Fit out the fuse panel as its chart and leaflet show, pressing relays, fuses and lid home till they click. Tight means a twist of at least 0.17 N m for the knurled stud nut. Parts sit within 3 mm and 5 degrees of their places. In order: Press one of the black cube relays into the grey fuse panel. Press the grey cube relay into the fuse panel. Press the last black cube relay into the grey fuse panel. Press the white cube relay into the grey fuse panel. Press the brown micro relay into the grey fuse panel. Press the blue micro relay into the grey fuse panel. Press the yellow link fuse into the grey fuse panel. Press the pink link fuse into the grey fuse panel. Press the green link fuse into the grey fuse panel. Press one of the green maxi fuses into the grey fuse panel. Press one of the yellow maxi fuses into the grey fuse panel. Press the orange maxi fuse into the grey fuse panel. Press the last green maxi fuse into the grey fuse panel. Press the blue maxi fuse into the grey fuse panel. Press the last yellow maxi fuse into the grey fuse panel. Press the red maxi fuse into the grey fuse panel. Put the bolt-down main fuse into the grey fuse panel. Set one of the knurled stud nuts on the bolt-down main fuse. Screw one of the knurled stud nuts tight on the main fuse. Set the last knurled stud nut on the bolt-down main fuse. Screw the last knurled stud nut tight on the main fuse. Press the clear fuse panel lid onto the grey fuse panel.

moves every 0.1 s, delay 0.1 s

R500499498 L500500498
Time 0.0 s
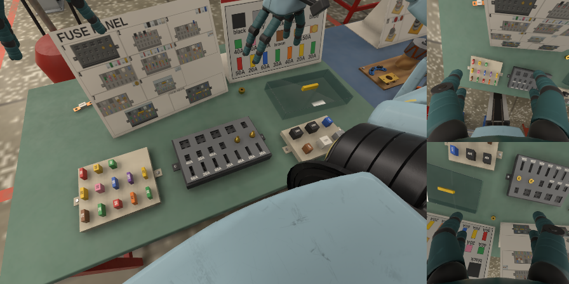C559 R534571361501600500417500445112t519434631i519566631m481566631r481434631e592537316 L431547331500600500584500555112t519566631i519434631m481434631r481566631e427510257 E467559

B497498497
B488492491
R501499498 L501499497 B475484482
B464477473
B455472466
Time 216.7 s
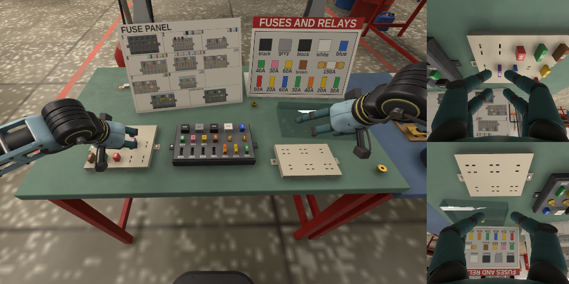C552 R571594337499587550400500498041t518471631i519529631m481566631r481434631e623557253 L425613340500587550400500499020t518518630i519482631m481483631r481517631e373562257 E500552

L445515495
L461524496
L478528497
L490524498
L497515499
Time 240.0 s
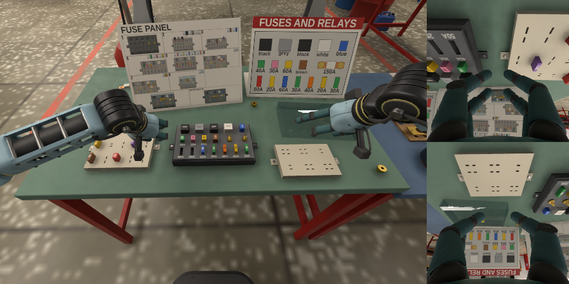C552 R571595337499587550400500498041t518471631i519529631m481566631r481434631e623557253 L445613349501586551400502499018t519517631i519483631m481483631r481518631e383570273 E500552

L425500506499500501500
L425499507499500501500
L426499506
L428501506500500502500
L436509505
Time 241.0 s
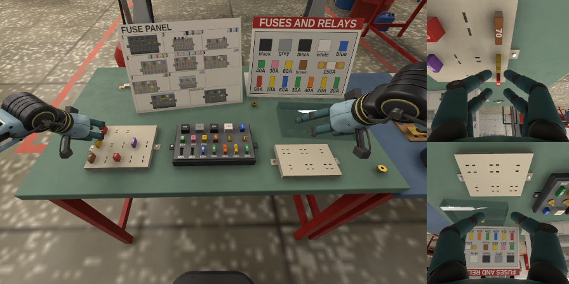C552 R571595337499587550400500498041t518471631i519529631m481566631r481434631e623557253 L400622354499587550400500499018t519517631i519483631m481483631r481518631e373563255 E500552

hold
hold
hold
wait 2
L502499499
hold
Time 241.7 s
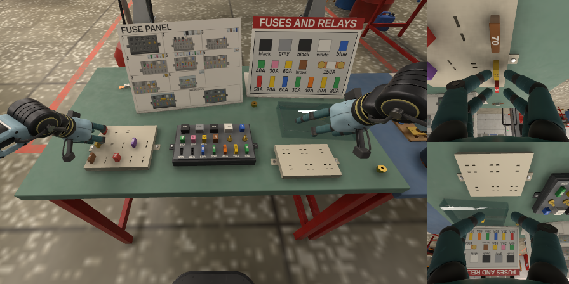C552 R571595337499587550400500498041t518471631i519529631m481566631r481434631e623557253 L399623354499587550400499499018t519517631i519483631m481483631r481518631e373563255 E500552

hold
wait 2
Lt500496500i500504500m500505500r500495500
hold
Lt500496500m500505500
Lt500496500i500504500m500505500r500495500
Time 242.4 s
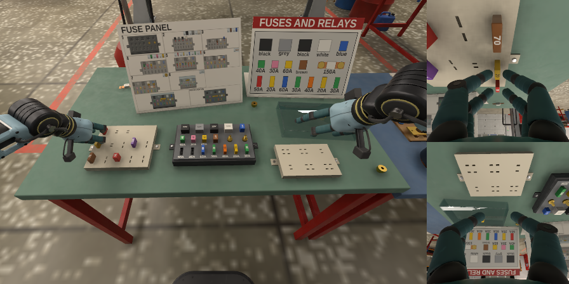C552 R571595337499587550400500498041t518471631i519529631m481566631r481434631e623557253 L400623354499587550400499499012t519514631i519486631m481486631r481514631e373563255 E500552

Lt500496500i500504500m500505500r500495500
Lt500496500i500504500m500505500
Lt500501500i500499500m500505500r500495500
Lm500505500r500495500
Lr500495500
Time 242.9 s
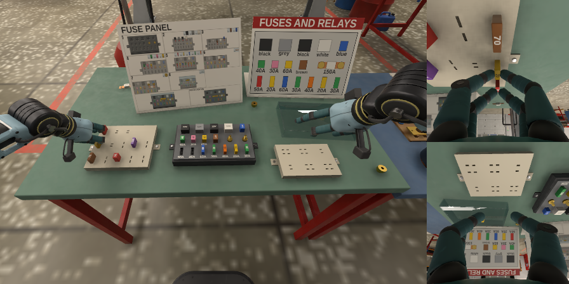C552 R571595337499587550400500498041t518471631i519529631m481566631r481434631e623557253 L400623354499587550400499499008t519511631i519487631m481493631r481508631e373563255 E500552

Lt500488495i500517493m500515492r500485492
Lt500478489i500532482m500529480r500471480
Lt500472483i500540470m500538467r500463468
L500493499m500537468
L500482499
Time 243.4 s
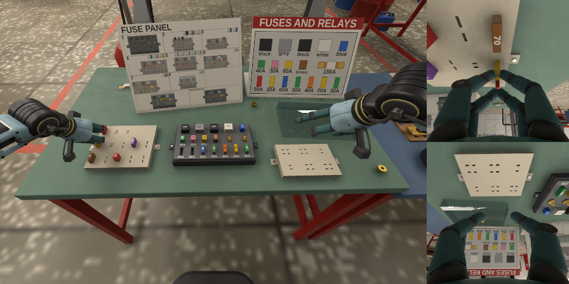C552 R571595337499587550400500498041t518471631i519529631m481566631r481434631e623557253 L400623354499587550400499499002t519508630i519490630m481495630r481505630e373563255 E500552

L504469499
L511459498
L526461496e501493507
L544473494
L559486493
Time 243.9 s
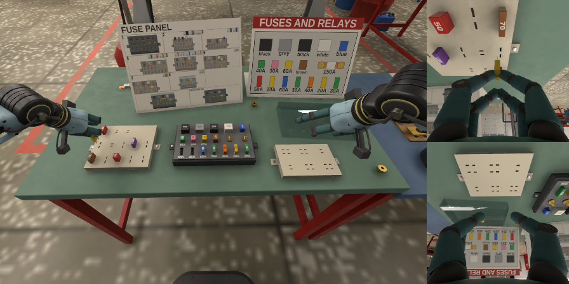C552 R571594337499587550400500498041t518471631i519529631m481566631r481434631e623557254 L404611353499586550400500499002t519508630i519490630m481495630r481505630e373561257 E500552

L567495492500500499500
L570499491
L571499491
L571499490
L571499491e527513540
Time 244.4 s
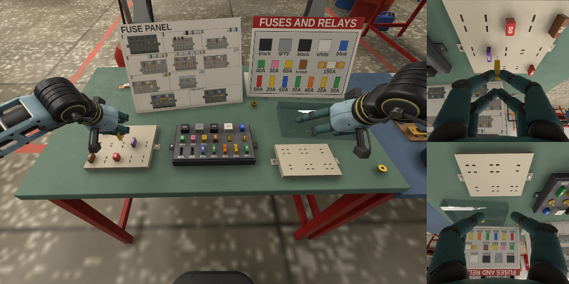C552 R571594337499587550400500498041t518471631i519529631m481566631r481434631e623557253 L430609350499587550400500498002t519508630i519490630m481495630r481505630e379566269 E500552

L571499491500500499500e532514541
L571499491e536513541
L570499490500501498500e542514540
L570500490e545513538
L567502490e548512535
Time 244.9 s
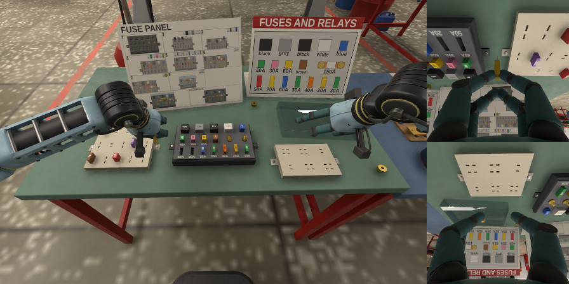C552 R571594337499587550400500498041t518471631i519529631m481566631r481434631e622557253 L459609347500587550400501499002t519508630i519490630m481495630r481505630e394572285 E500552

L563506491e547511530
L550511493501500499500
L531518495
L514519497
hold
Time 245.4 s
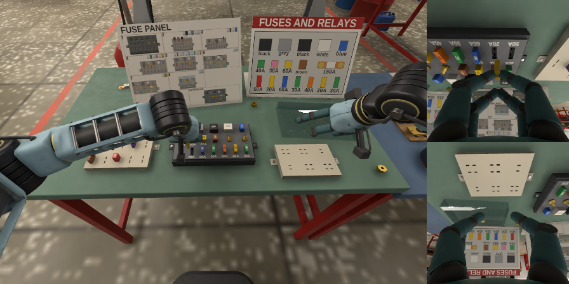C552 R571595337499587550400500498041t518471631i519529631m481566631r481434631e622557253 L479613345501586550400502499002t519508630i519490630m481495630r481505630e407576292 E500552

L500506498
hold
hold
hold
hold
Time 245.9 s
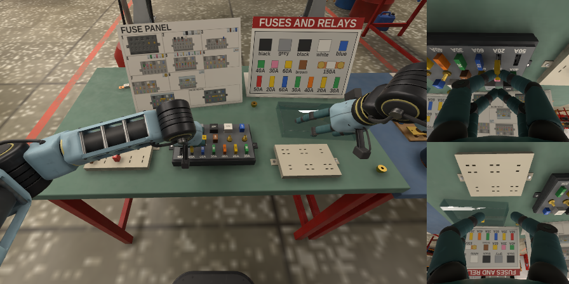C552 R571595337499587550400500498041t518471631i519529631m481566631r481434631e622557253 L480616344501586550400502499002t519508630i519490630m481495630r481505630e407577292 E500552

hold
hold
L498500499
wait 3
L499501499
L499503499501500500500
L499505499
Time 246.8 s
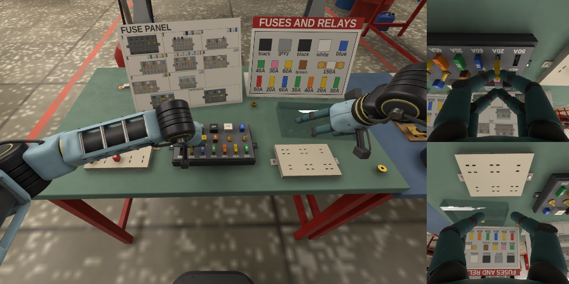C552 R571595337499587550400500498041t518471631i519529631m481566631r481434631e622557253 L480616344501586550400502499002t519508630i519490630m481495630r481505630e407577292 E500552

L499505499
L499507499
L499508499
hold
L499504499
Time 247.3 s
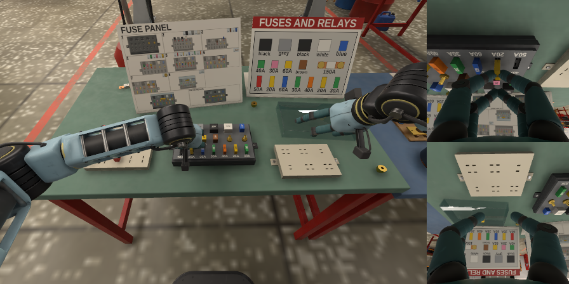C552 R571595337499587550400500498041t518471631i519529631m481566631r481434631e622557253 L480619344501586551400502499002t519508630i519490630m481495630r481505630e407578291 E500552

hold
hold
hold
L499505500
L499509500
L499511499
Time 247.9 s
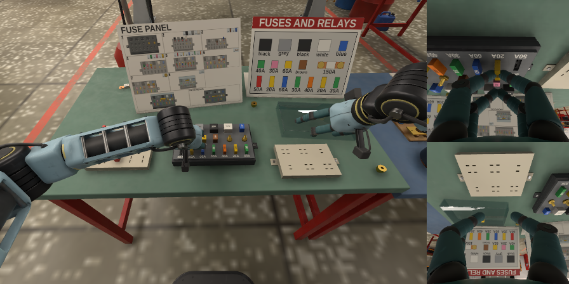C552 R571595337499587550400500498041t518471631i519529631m481566631r481434631e622557254 L480620345501586551400502499002t519508629i519490630m481495630r481505630e407579292 E500552

L499512499
L499512499t500475485i500539470
L499513500
hold
Lt500474484i500538471
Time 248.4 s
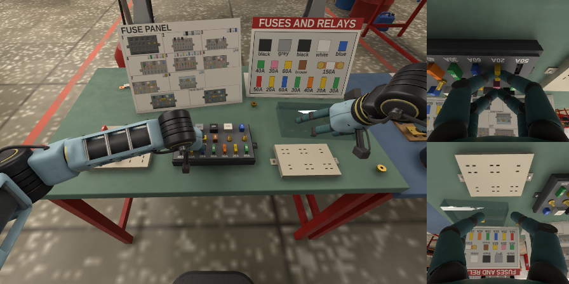C552 R571595337499587550400500498041t518471631i519529631m481566631r481434631e622557254 L480622345502586551400502499002t518508629i519490630m481495630r481505630e407580292 E500552

L499505500
L499501500
L499498500
L499497500
L499496499
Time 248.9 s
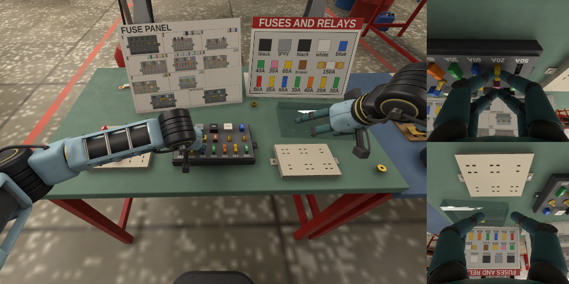C552 R571595337499587550400500498041t518471631i519529631m481566631r481434631e622557254 L480621345501586551400502499002t518508629i519490630m481495630r481505630e407579291 E500552

hold
L499497499
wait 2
Lt500486493i500522488m500521487r500480487
Lt499500500i500500499m500499500r500499500
Lt500502500i500498500m500498500r500502500
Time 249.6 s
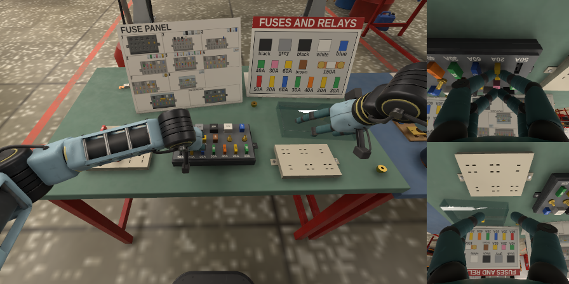C552 R571595337499587550400500498041t518471631i519529631m481566631r481434631e622557253 L480621344501586551400502499004t519509630i519489630m481495631r481506630e407579291 E500552

Lt500504500i500496500m500496500r500504500
Lt500507500i500494500m500491500r500509500
Lt500508501i500493500m500491500r500509500
Lt500504501i500497500m500492500
Lr500504500
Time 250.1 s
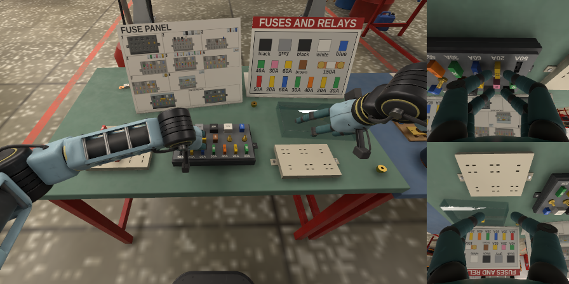C552 R571595337499587550400500498041t518471631i519529631m481566631r481434631e622557253 L480620344501586551400502499020t519517631i519482631m481485631r481515631e407579291 E500552

hold
Lr500502500
L498494499
L497483500t500501500
L486477503
L469479508500500501500e478485493
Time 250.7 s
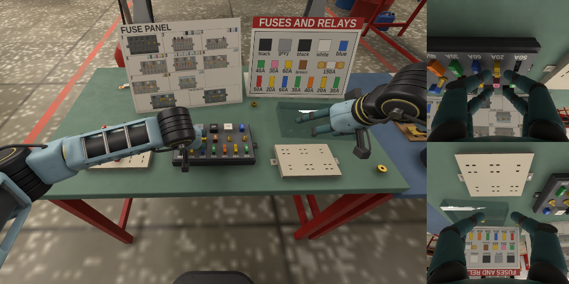C552 R571595337499587550400500498041t518471631i519529631m481566631r481434631e622557253 L479618345501586551400502499019t519517631i519482631m481483631r481518631e406578291 E500552

L452486513
L440492517
L434496519
L432498519
L431499519500500501500
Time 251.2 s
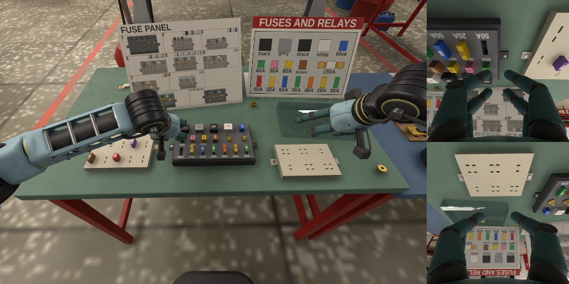C552 R571595337499587550400500498041t518471631i519529631m481566631r481434631e623557253 L460613351501586551400501499020t519518631i519482631m481483631r481518631e392572283 E500552

L431499519
L432500519
L432499519500499501500
L432499520e482487479
L432499520500499501500
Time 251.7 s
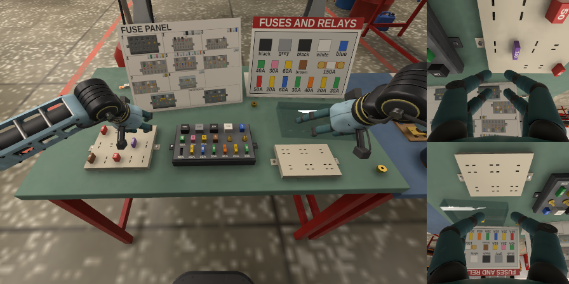C552 R571595337499587550400500498041t518471631i519529631m481566631r481434631e623557253 L433613359500586551400501499020t519518631i519482631m481483631r481518631e382568272 E500552

L432499519
L432499519
L437505517500499501500
L448516514
L463525509
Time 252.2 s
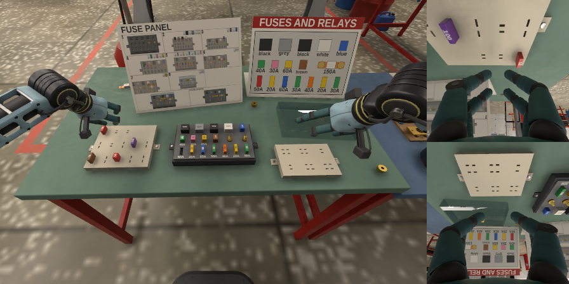C552 R571594337499587550400500498041t518471631i519529631m481566631r481434631e623557253 L407614367499587550400500499020t519518631i519482631m481483631r481518631e379565268 E500552

L479528505
L491524502
hold
hold
hold
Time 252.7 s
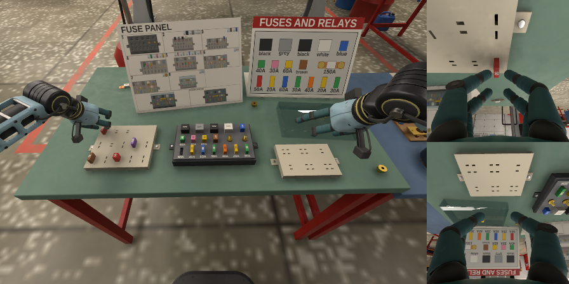C552 R571594337499587550400500498041t518471631i519529631m481566631r481434631e623557253 L399623369499587550400499498020t519518631i519482631m481483631r481518631e379568268 E500552

hold
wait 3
L502500499
hold
hold
hold
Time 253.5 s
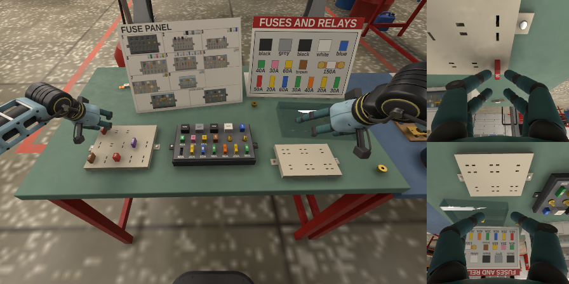C552 R571594337499587550400500498041t518471631i519529631m481566631r481434631e623557253 L400623369498587550400499498020t519518631i519482631m481483631r481518631e379568268 E500552

L500499499
hold
hold
hold
L499498498
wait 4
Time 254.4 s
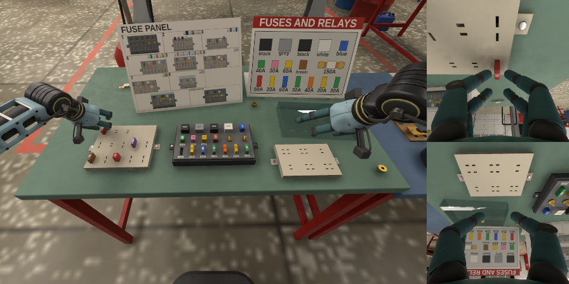C552 R571594337499587550400500498041t518471631i519529631m481566631r481434631e623557253 L399623369498587550400499498020t519518631i519482631m481483631r481518631e379568268 E500552

Lt500495500i500504500m500504500r500496500
hold
Lm500504500
Lt500495500i500504500m500504500r500496500
Lt500495500m500504500r500496500
Lt500495500i500504500m500504500r500496500
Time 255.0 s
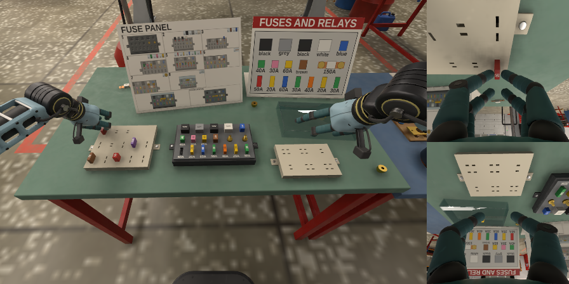C552 R571594337499587550400500498041t518471631i519529631m481566631r481434631e623557253 L399623369498587550400499498008t519511631i519487631m481488631r481512631e379568268 E500552

Lt500501500i500499500m500504500r500496500
Lt500501500i500499500m500504500r500496500
Lm500504500r500496500
Lm500504500r500496500
Lt500499500m500502500r500498500
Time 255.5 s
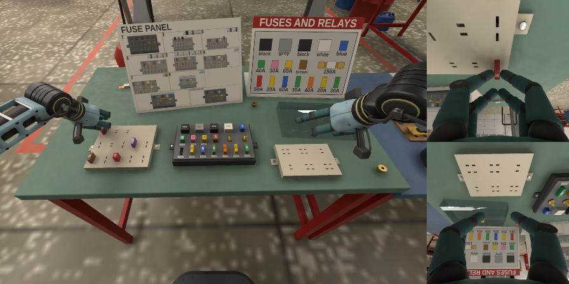C552 R571594337499587550400500498041t518471631i519529631m481566631r481434631e623557253 L399623369498587550400499498009t519511631i519486631m481493631r481507631e379568268 E500552

Lt500488495i500517493m500516492r500485492
Lt500495500i500505500m500503500r500497500
Lt500496498i500506498m500507497r500494497
Lt500486493i500522489m500522487r500478488
Lt500476484i500536475m500535472r500465473
L500494499t500474482i500539470m500538467r500461468
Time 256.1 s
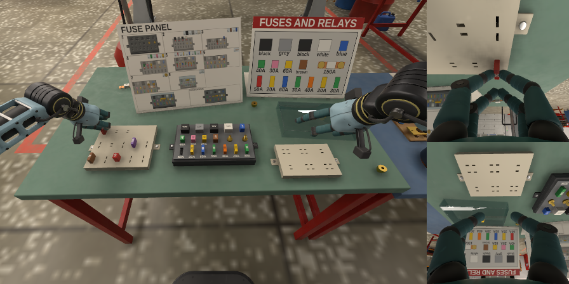C552 R571594337499587550400500498041t518471631i519529631m481566631r481434631e623557253 L399623369498587550400499498003t519508630i519488631m481495631r481506631e379568268 E500552

L500484499i500539470
L503470498t500475484m500538468
L509459496
L521460492
L538473486
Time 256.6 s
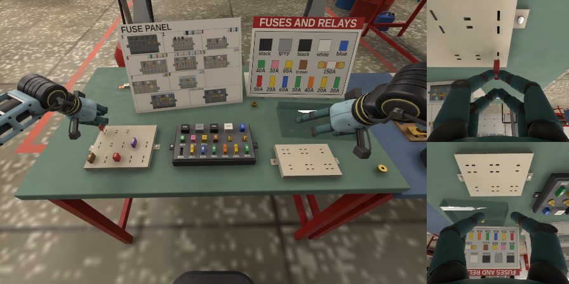C552 R571594337499587550400500498041t518471631i519529631m481566631r481434631e623557253 L402613368498586550400499498002t519507629i519489631m481496630r481505630e378565267 E500552

L552486482e502497505
L560495479500500499500
L563498478
L564499477
L565500477500501499500
